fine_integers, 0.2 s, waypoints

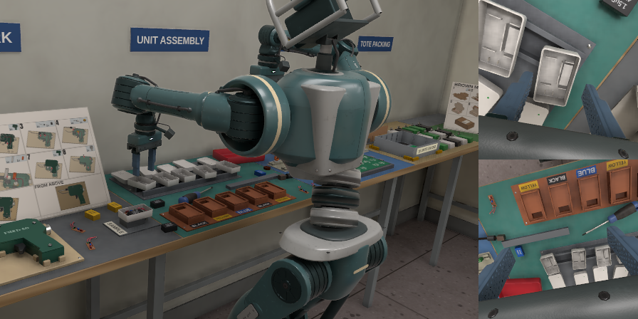R 328 -128 317, 0 0 -100, 0 100 0, 110. L 560 148 79, 0 0 -100, -27 96 0, 59. Base. Camera -705 987 618, 67 -67 -30, -68 -73 9
32816,-12760,31668,0,-31411,-19,11000,55996,14826,7936,-4297,31084,27,5948,0,0,0

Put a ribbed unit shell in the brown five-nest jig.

32823,-12759,31670,0,-31411,-19,11000,56720,14835,6119,-4298,31088,29,5948,1,3,0
